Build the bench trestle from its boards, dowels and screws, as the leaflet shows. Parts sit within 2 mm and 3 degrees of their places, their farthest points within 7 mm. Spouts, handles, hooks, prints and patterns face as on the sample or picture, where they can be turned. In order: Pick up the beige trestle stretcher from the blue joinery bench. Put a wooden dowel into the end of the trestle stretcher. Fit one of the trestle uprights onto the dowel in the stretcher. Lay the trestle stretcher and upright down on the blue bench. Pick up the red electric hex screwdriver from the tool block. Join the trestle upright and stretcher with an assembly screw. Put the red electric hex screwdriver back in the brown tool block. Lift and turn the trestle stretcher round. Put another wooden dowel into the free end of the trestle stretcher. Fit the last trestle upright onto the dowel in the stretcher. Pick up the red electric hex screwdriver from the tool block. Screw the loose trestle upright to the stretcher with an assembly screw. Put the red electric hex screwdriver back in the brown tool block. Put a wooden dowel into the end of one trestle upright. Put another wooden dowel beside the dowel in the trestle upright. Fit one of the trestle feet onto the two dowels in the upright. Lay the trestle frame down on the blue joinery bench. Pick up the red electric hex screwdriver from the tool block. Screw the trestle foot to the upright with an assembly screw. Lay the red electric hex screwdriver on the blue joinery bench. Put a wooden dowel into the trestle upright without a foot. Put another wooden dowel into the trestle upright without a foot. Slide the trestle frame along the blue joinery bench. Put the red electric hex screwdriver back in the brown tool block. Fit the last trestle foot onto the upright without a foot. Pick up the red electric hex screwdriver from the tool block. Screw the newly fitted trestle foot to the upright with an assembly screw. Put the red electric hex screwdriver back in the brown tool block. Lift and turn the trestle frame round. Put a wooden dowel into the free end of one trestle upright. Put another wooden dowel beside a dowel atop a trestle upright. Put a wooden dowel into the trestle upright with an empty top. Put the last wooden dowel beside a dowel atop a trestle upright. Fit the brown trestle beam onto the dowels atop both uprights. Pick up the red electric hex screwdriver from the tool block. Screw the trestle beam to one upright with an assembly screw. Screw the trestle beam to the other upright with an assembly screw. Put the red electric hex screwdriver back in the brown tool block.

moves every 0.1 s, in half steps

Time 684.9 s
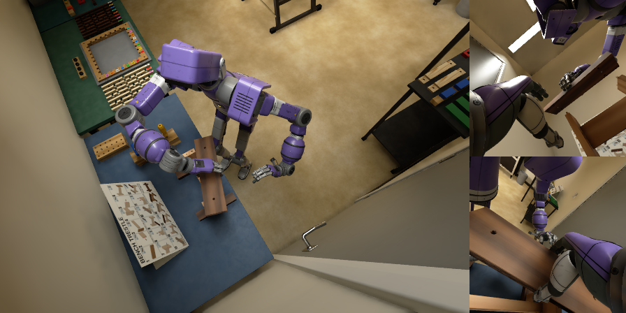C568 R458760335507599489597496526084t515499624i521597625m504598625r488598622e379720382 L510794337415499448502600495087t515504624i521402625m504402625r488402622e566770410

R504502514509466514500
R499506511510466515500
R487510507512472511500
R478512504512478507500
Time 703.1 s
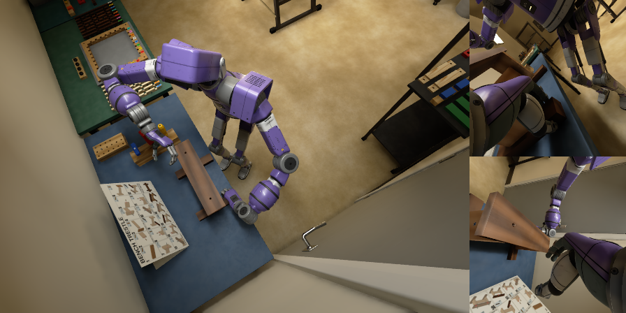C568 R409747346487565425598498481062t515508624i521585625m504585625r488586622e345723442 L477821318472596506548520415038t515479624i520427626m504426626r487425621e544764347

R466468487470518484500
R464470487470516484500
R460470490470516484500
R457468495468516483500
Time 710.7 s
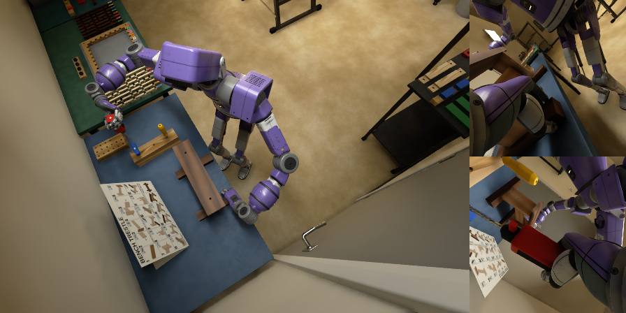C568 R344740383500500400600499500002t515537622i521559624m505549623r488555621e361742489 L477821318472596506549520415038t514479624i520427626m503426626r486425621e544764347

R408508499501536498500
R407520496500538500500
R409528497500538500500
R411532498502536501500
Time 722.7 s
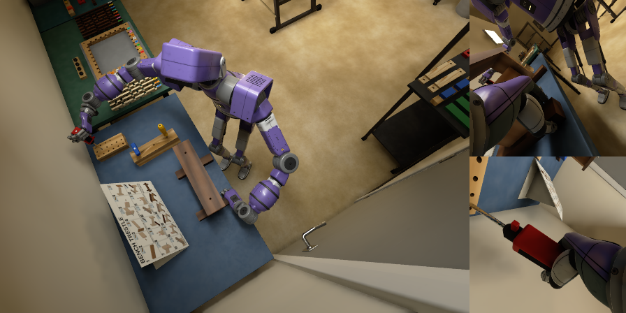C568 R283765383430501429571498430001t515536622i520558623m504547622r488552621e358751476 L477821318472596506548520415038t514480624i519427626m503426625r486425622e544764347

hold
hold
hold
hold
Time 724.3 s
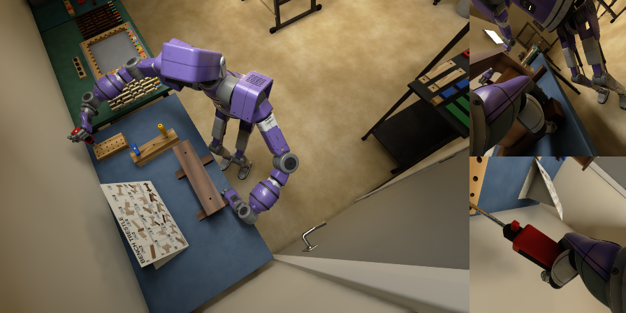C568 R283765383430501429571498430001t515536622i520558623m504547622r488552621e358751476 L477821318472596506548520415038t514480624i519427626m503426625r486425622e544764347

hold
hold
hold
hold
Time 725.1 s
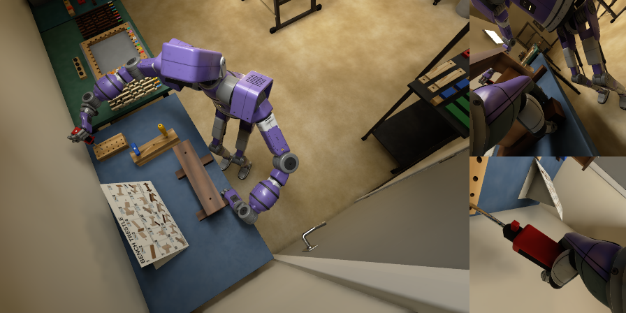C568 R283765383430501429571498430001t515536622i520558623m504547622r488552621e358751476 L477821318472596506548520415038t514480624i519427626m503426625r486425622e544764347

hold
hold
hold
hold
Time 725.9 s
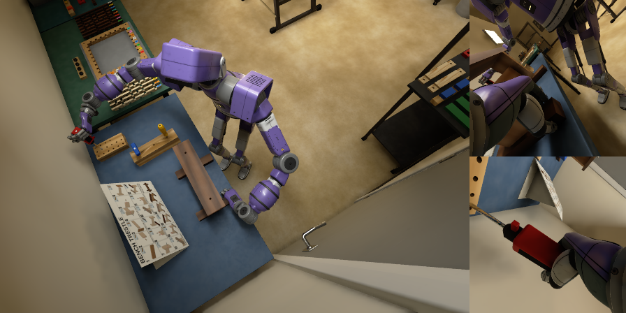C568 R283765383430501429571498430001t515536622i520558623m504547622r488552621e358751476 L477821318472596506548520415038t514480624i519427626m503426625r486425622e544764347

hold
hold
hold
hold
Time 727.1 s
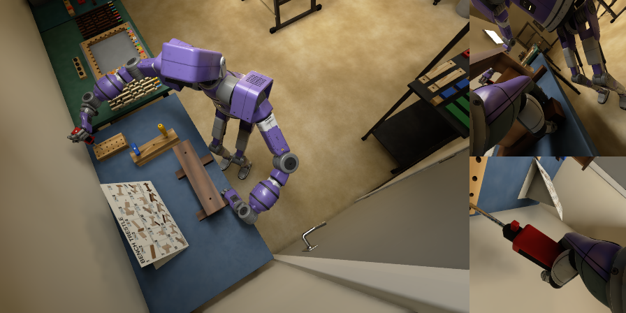C568 R283765383430501429571497430002t515536622i521559623m504547621r488551621e358751476 L477821318472596506548520415038t514480624i519427626m503426625r486425622e544764347

Rr500501500
hold
hold
hold
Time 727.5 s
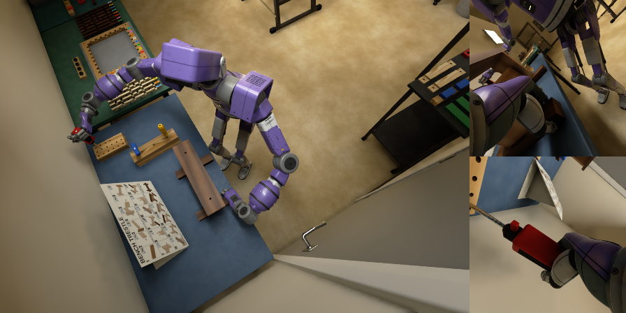C568 R283765383430501429571497430002t515536622i521558623m504547621r488552621e358751476 L477821318472596506548520415038t514480624i519427626m503426625r486425622e544764347

hold
hold
hold
hold
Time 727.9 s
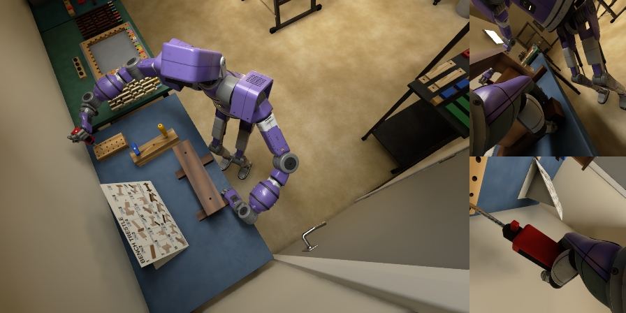C568 R283765383430501429571497430002t515536622i521558623m504547621r488552621e358751476 L477821318472596506548520415038t514480624i519427626m503426625r486425622e544764347

hold
hold
hold
hold
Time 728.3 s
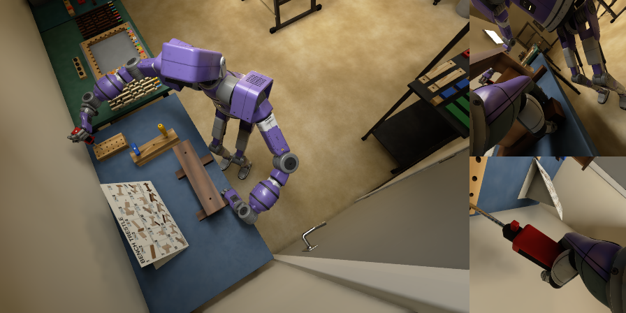C568 R283765383430501429571497430002t515536622i521558623m504547621r488552621e358751476 L477821318472596506548520415038t514480624i519427626m503426625r486425622e544764347

hold
hold
hold
hold
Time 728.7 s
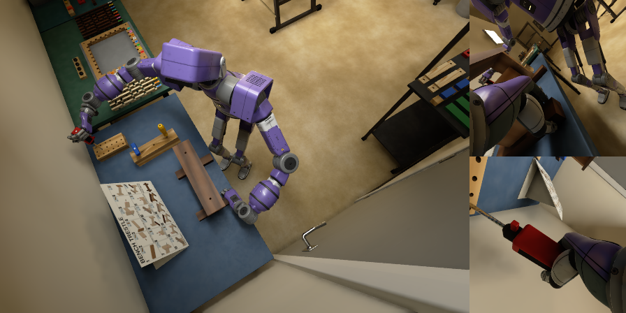C568 R283765383430501429571497430002t515536622i521558623m504547621r488552621e358751476 L477821318472596506548520415038t514480624i519427626m503426625r486425622e544764347

hold
hold
hold
Lt506450476i501532488m501519492
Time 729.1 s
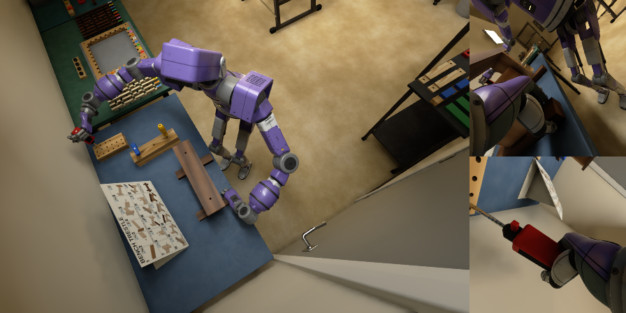C568 R283765383430501429571497430002t515536622i521558623m504547621r488552621e358751476 L477821318472596506548520415038t514480624i519427626m503426625r486425622e544764347

hold
hold
hold
hold
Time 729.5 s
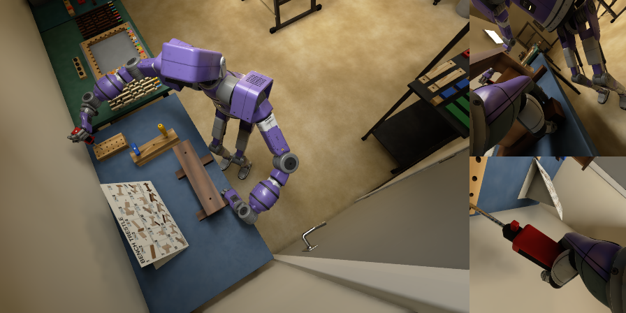C568 R283765383430501429571497430002t515536622i521558623m504547621r488552621e358751476 L477821318472596506549520415038t513480624i520427626m502426625r486425622e544764347

hold
R500498500
R500486500
R500470500
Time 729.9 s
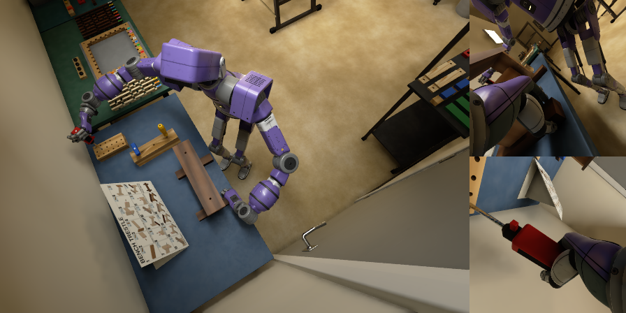C568 R283763383430501429571498430002t517536622i522558623m504547621r488552621e358750477 L477821318472596506549520415038t513480624i520427626m502426625r486425622e544764347

R500456500
R501446498
R504438497
R521436491500496496500
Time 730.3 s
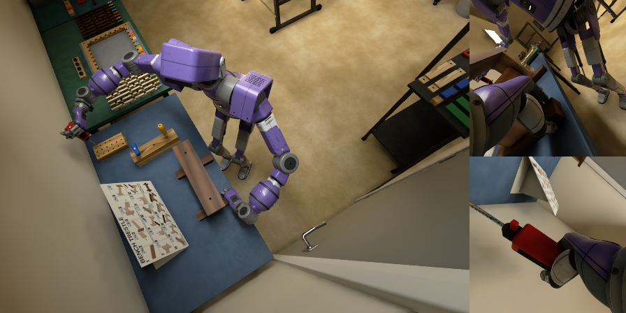C568 R284752382430501429571498430002t517536622i522558623m504547621r488552621e357744480 L477821318472596506549520415038t513480624i520427626m502426625r486425622e544764347

R543440482498492492500
R570448471494488486500
R588460463491486482500
R596464460491484482500
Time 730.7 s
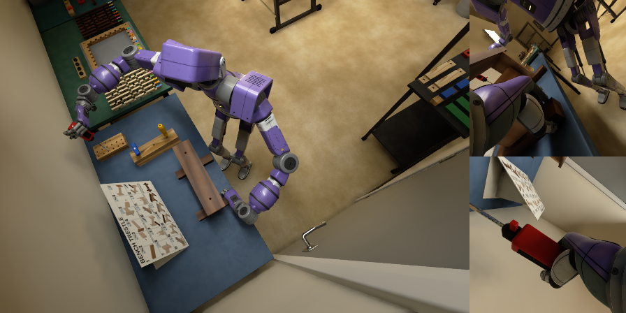C568 R300741375437505423576487437002t516536622i522558623m504547621r488552621e357740484 L477821318472596506549520415038t513480624i520427626m502426625r486425622e544764347

R599464459491482482500
R596464460491482482500
R598462457491480484500
R594464459493478487500
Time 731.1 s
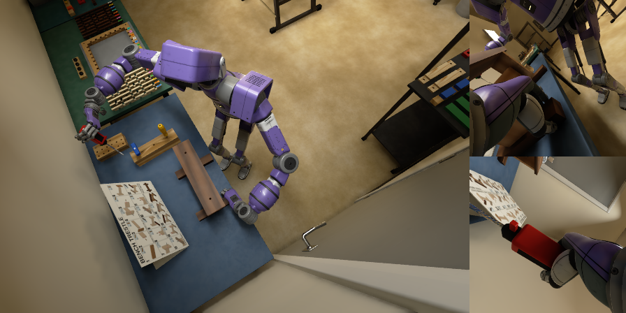C568 R321734366448506415582473449002t516536622i522558623m504547621r488552621e358739485 L477821318472596506549520415038t513480624i520427626m502426625r486425622e544764347

R594464459493476492500
R594466459495476493500
R596464460495476493500
R597462459495474493500
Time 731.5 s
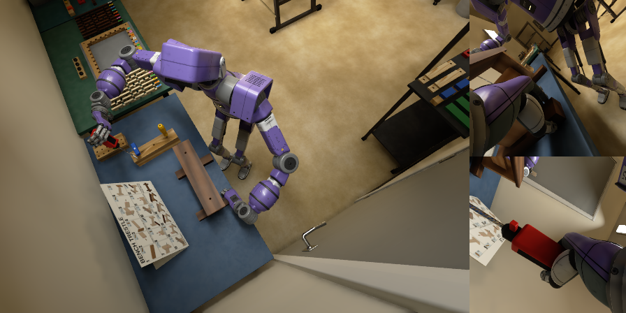C568 R342726357464505407588467465001t516536622i522558623m504547621r488552621e356737482 L477821318472596506549520415038t513480624i520427626m502426625r486425622e544764347

R594464459492474494500
R591464460494474494500
R594466459495474497500
R595464458496474500500
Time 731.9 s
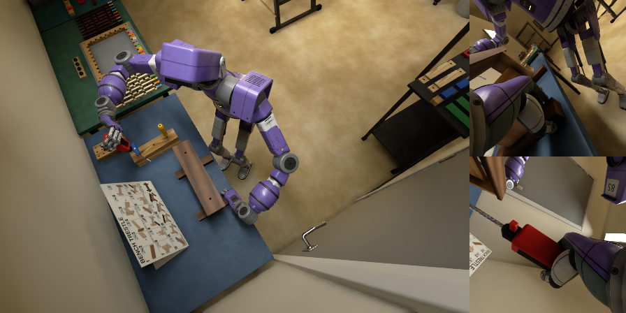C568 R363719348482501402591463483001t516536622i522558623m504547621r488552621e352737473 L477821318472596506549520415038t513480624i520427626m502426625r486425622e544764347

R595466458496474503500
R598466457497474505500
R598470457496474507500
R599470455496474507500
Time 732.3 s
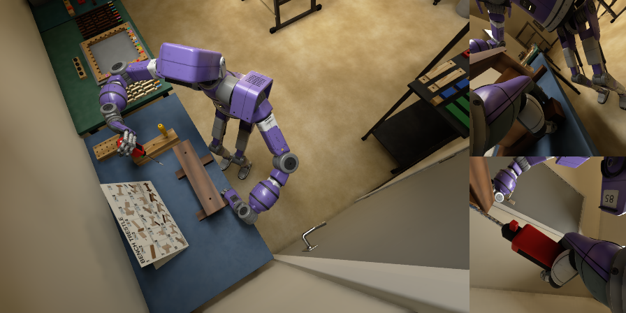C568 R385712339501497400594467502001t516536622i522558623m504547621r488552621e348739458 L477821318472596506549520415038t513480624i520427626m502426625r486425622e544764347

R596472456499474506500
R596474456499474506500
R599476455498474508500
R597480454498476512500
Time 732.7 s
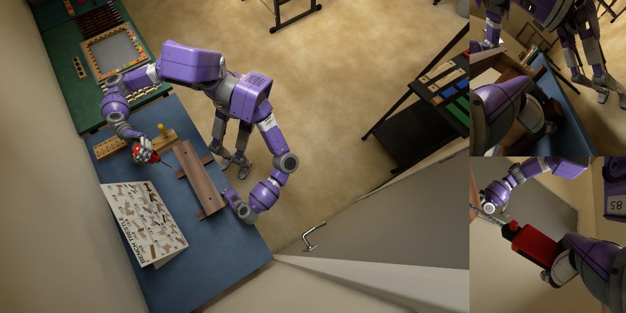C568 R406706329520496402594473520001t516536622i522558623m504547621r488552621e347737438 L477821318472596506549520415038t513480624i520427626m502426625r486425622e544764347

R599482455499478515500
R601486454498480517500
R599490455498480517500
R599496455498480517500
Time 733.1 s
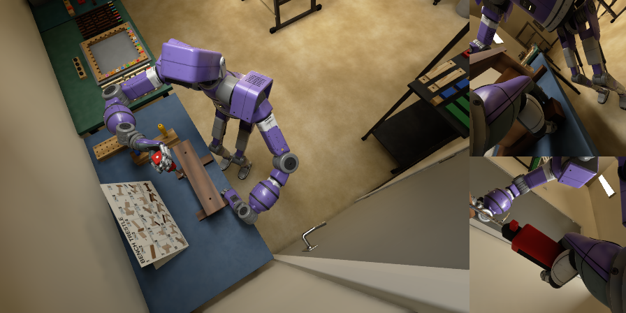C568 R428704319535497406592485535001t516536622i522558623m504547621r488552621e352730417 L477821318472596506549520415038t513480624i520427626m502426625r486425622e544764347

R599500455498480517500
R595506458500480518500
R587510460499482515500
R566510469499486511500
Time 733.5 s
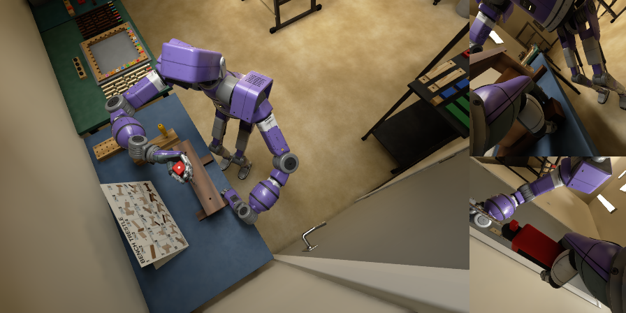C568 R449706311548500412588496548001t516536622i522558623m504547621r488552621e362726399 L477821318472596506549520415038t513480624i520427626m502426625r486425622e544764347

R545508479500490509500
R524504490
hold
hold
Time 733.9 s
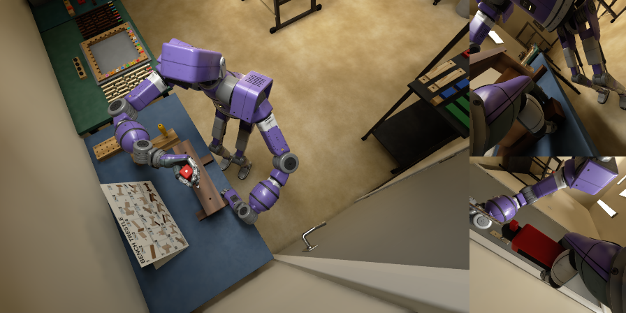C568 R453707309551502414586499551001t517536622i522558623m504547621r488552621e366725394 L477821318472596506549520415038t513480624i520427626m502426625r486425622e544764347

hold
hold
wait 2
R514500487t499507499m500499500r500499500
R528502472
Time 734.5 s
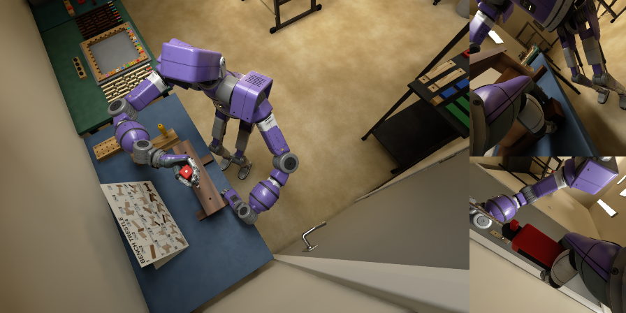C568 R454707308551502414586499551002t516536622i522558623m504547621r488552621e367725393 L477821318472596506549519415038t513480624i520427626m502426625r486425622e544764347

R541502461501500498500
R542504459
R533510468501500498500
R519516481t501508498i499494499r500501500
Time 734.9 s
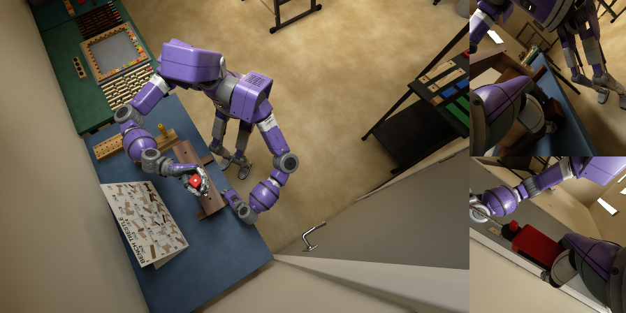C568 R462708300551501414586498551003t515536623i522558623m504548622r488551621e375725385 L477821318472596506549520415038t513480624i520427626m502426625r486425622e544764347

R509520491
R503518499
R500512500i499492497
hold
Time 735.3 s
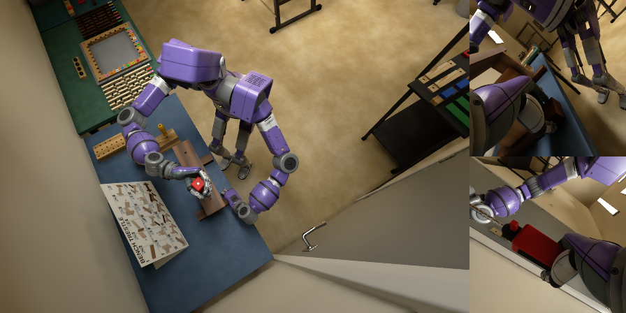C568 R463712298551501414586498551003t516536623i521559624m504548622r488552621e377728385 L477821318472596506549520415038t513480624i520427626m502426625r486425622e544764347

hold
hold
hold
R499512502t501512496i499489497m500496498r500499499 L500504500
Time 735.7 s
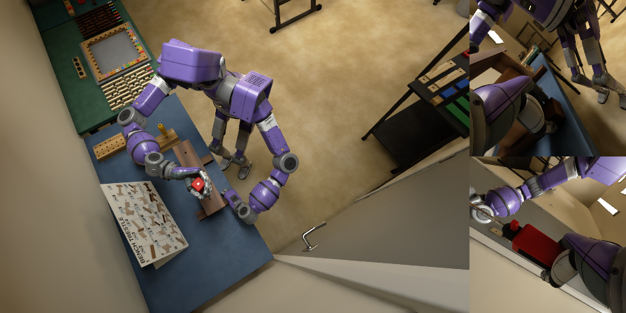C568 R463712298551501414586498551002t516536622i521558623m504548622r488552621e377728385 L477821318472596506549520415038t513480624i520427626m502426625r486425622e544764347

R500524500t503527488i499481492m501492495r500497499 L500508500
R500526500t505537479i499475487m501489493r501495498 L500512500
R499522497t505535480 L500516500
R497518496t504533482i498479490m500490494r501500500
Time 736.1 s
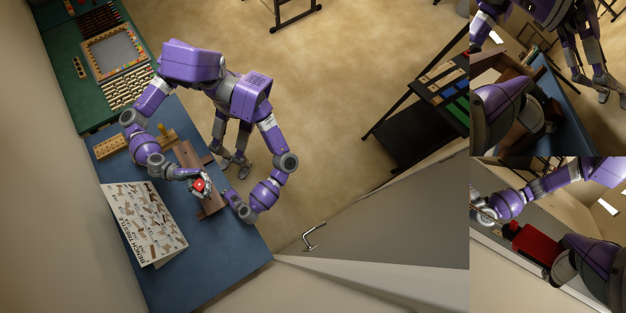C568 R463717299551500414586498551000t516540620i521554620m505545620r488547619e377732385 L477821318471596506548520415038t513479624i519427626m502426625r486425622e543764347

R499516497r500502501
R499518497m501491495r500501500
R500518496t506534481r500498499
R498520495
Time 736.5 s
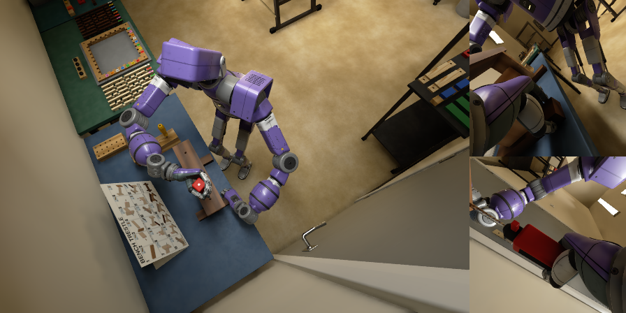C568 R463717299551501414586498551000t515540621i520554620m504545620r489548619e377732385 L477821318471596506549520415038t513479624i519427625m502426625r485425622e543764347

Rm501492496r500497498
R499520497
hold
R500520496 Lm501519493
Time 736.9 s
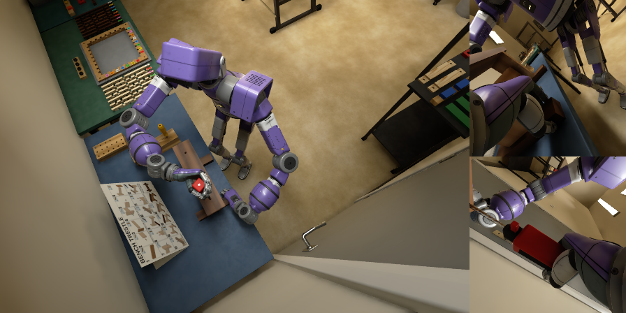C568 R463718299551501414586498551000t514540621i520554620m504545620r488546618e377732385 L477821318471596506549520415038t513479624i519427625m502426625r485425622e543764347

R500520496
R499520497
R497520496t507534481i500481492
R497520496
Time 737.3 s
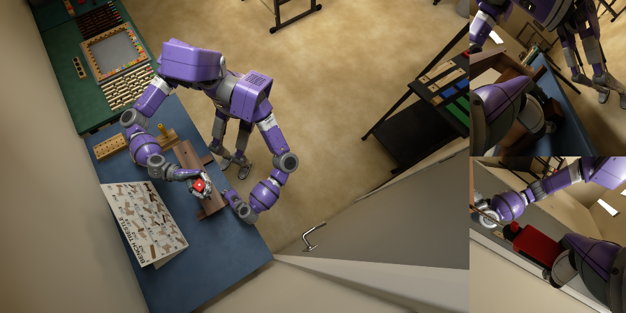C568 R463718299552501414586498552000t514540621i520554620m504545620r488546618e377732385 L477821318471596506549520415038t513479624i519427625m501426625r485425622e543764347

hold
hold
R498518495
Rr500498499
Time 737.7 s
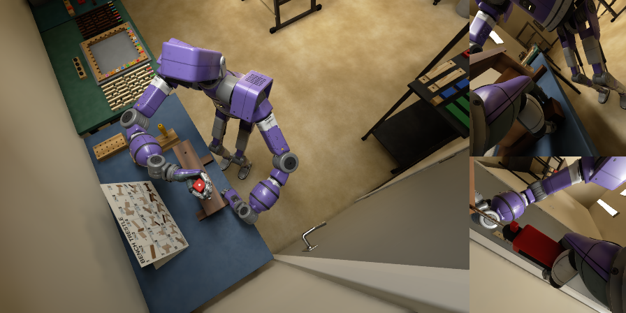C568 R463719299552501415585498552000t515540621i520554621m504545620r488546617e377733385 L477821318471596506549520415038t513479624i519427625m501426625r485425622e543764347

hold
hold
Ri499481492r500504503
hold
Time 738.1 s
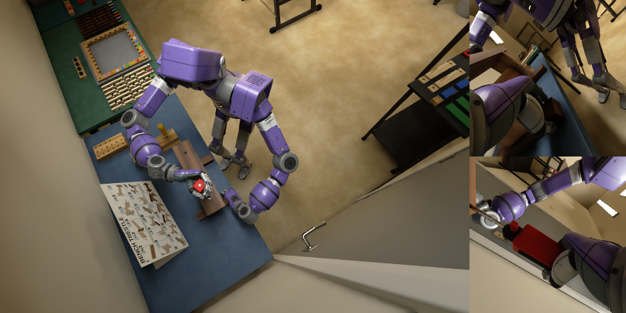C568 R463719299552501415585498552000t515540621i520554621m504545620r488544617e377733385 L477821318471596506548520415038t513479624i519427625m501426625r485425622e543764347

Ri499482492r500505503
hold
hold
R497512494i499482493m501491495r500499499
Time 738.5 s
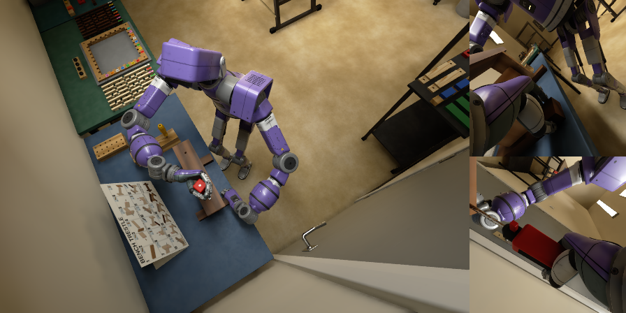C568 R463720299553501415585498553000t516540621i521554620m504545620r488550620e378734385 L477821318471596506548520415038t513479624i519427625m501426625r485425622e544764347

R498514492
R497514494
R498514495i500480491m501492495r500497499
hold
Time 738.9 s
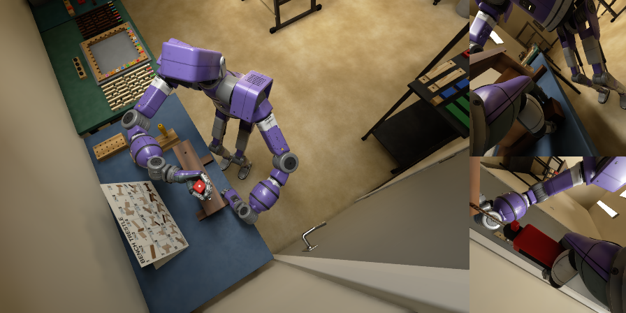C568 R463721298553501415585498553000t515540621i520555621m504545620r488548619e378734385 L477821318471596506548520415038t513479624i519427625m501426625r485425622e543764347

R498514495
Ri499482493r500504502
R496514495500506500500
R497514496
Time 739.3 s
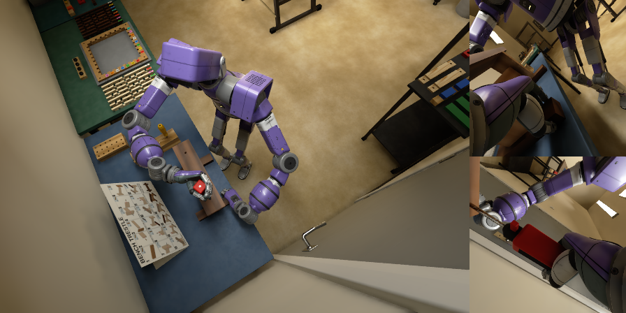C568 R463721298553501415585497553000t515540621i520555621m504545619r488549620e378735385 L477821318471596506548520415038t513479624i519427625m501426625r485425622e543764347

R497514496i499481492r500499500
R498514495
R497514494
R495516493i498482493r500502500 Lm502518494r500507498
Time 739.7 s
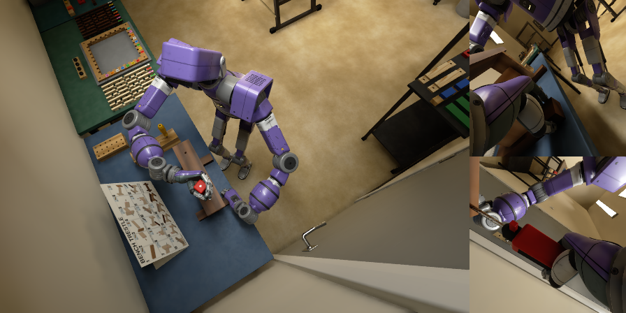C568 R464721299553501415585497553000t516540621i523555621m505545619r488549620e378735385 L477821318471596506549520415038t513479624i519427625m501426625r485425622e543764347

Ri497483493r499503501
R497516494i499481492r500502500
Ri500480491m501493496r500497499
R497516494i498481492
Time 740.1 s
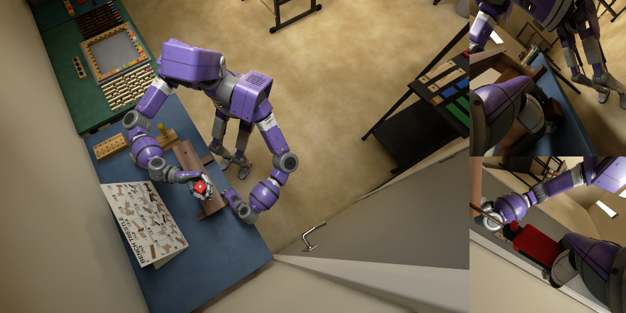C568 R463722298553501415585498553000t515540621i520555621m504545619r488550620e378736385 L477821318471596506549520415038t513479624i519427625m501426625r485425621e543764347

hold
R496516495i498482493m501493497r500502501
Rr500504502
R497516494
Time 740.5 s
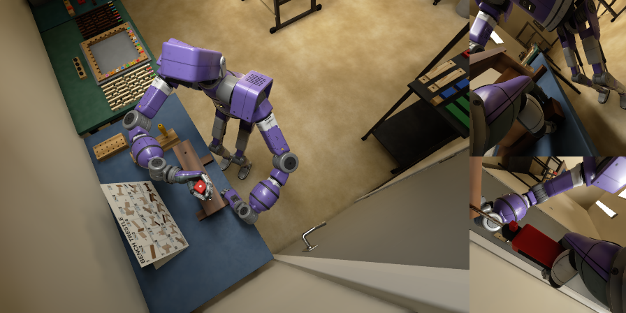C568 R464722299553501415585497553000t516540621i523555621m504545620r488550621e378736385 L477821318471596506549520415038t513479624i519427625m501426625r485425621e543764347

R495518493i497483493m501492496r500501500
R495518493
R495518493i498481492r500498499
Ri501479491r500497498
